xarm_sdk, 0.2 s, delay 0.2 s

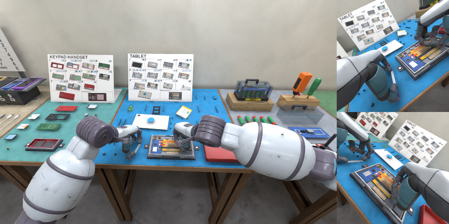R 702 -28 13, 7 13 -99, 93 34 11, 0, tips 24 50 130, 29 65 134, 9 56 80. L 685 166 3, 0 -17 -98, -98 20 -3, 29, tips 24 -24 136, 24 -92 138, 9 -55 79. Base. Camera 232 3 557, 80 3 -60, 4 -100 0
right.set_servo_cartesian([702.4, -28.2, 13.2, 173.8, -5.7, 110.7])
right.set_gripper_position(0)
right.move_thumb(23.7, 49.7, 129.6)
right.move_index(28.6, 64.6, 133.6)
right.move_middle(8.7, 55.6, 79.5)
left.set_servo_cartesian([684.9, 165.9, 3.4, -178.2, -9.8, -101.7])
left.set_gripper_position(209)
left.move_thumb(23.9, -24.2, 136.2)
left.move_index(23.9, -92.3, 138.5)
left.move_middle(8.9, -55.5, 79.0)
base.move(0.0, 0.0, 0.0)

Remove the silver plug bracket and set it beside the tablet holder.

right.set_servo_cartesian([703.4, -28.3, -6.8, 174.0, -5.5, 110.8])
right.move_thumb(24.7, 52.5, 130.9)
right.move_index(29.0, 60.6, 132.8)
right.move_middle(8.7, 55.6, 79.4)
left.set_servo_cartesian([686.8, 166.0, 1.0, -178.4, -9.8, -101.6])
left.set_gripper_position(230)
left.move_thumb(22.5, -21.7, 139.6)
left.move_index(23.1, -93.7, 140.6)
left.move_middle(8.9, -55.5, 79.6)
